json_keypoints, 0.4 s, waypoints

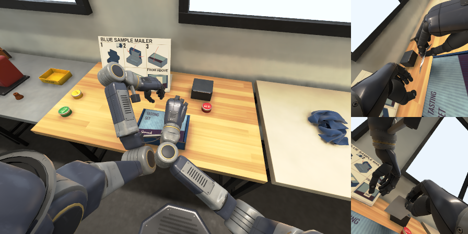R 513 110 982, 82 4 -57, 57 1 82, 0, tips 15 42 123, 21 54 125, 4 54 124, -13 49 121, -27 52 109. L 558 205 956, 19 -5 -98, -68 72 -16, 24, tips 15 -27 124, 21 -66 125, 4 -66 125, -13 -67 121, -27 -69 109. Base. Camera 107 17 1430, 60 13 -79, 21 -98 0
{"right": {"points": [414.5, 104.6, 1049.6, 507.6, 109.6, 973.4, 518.9, 109.8, 989.9], "thumb": [15.0, 42.1, 123.3], "index": [20.9, 53.6, 124.8], "middle": [3.7, 54.1, 124.3], "ring": [-12.6, 49.2, 121.4], "little": [-27.2, 52.1, 109.3]}, "left": {"points": [535.8, 210.5, 1073.4, 543.3, 220.7, 952.0, 573.1, 189.1, 959.2], "thumb": [15.2, -27.3, 124.3], "index": [21.2, -66.3, 125.0], "middle": [3.7, -66.4, 124.8], "ring": [-12.6, -66.7, 121.4], "little": [-27.1, -68.7, 109.1]}, "base": [0.0, 0.0, 0.000]}

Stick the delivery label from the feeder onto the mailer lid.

{"right": {"points": [398.2, 113.3, 1049.5, 491.4, 118.4, 973.4, 502.7, 118.6, 989.9], "thumb": [14.0, 48.1, 121.3], "index": [20.7, 49.0, 122.9], "middle": [3.9, 51.6, 123.0], "ring": [-12.6, 49.1, 121.4], "little": [-28.0, 53.1, 109.3]}, "left": {"points": [537.0, 210.4, 1073.8, 543.6, 220.6, 952.4, 573.7, 188.7, 959.5], "thumb": [15.4, -27.0, 124.3], "middle": [3.7, -66.6, 125.3], "ring": [-12.6, -66.9, 121.5], "little": [-27.2, -68.5, 109.1]}, "base": [-0.5, 0.5, 0.000]}
